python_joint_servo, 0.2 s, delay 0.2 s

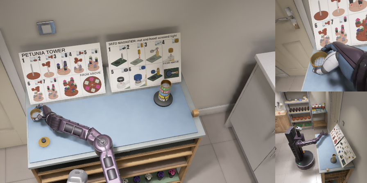R joints 93 -12 -92 58 -125 37 -69, 589 306 39, 3 80 -60, 100 -5 -1, 51, tips 12 8 105, 20 71 105, 5 73 105, -8 34 52, -17 33 47. Torso joints 457. Base. Camera -326 -176 1551, 58 -3 -81, 1 -100 5
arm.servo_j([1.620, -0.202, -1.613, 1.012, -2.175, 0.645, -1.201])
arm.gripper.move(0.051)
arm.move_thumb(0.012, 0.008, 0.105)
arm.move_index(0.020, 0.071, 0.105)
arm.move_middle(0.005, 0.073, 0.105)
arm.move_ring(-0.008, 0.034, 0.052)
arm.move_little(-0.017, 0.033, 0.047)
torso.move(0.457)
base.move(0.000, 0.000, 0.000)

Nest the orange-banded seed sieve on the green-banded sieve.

arm.servo_j([1.694, -0.018, -1.584, 1.223, -2.179, 0.746, -1.127])
arm.gripper.move(0.036)
arm.move_thumb(0.014, 0.030, 0.101)
arm.move_index(0.019, 0.060, 0.104)
arm.move_middle(0.005, 0.061, 0.103)
arm.move_ring(-0.008, 0.034, 0.050)
arm.move_little(-0.018, 0.033, 0.045)
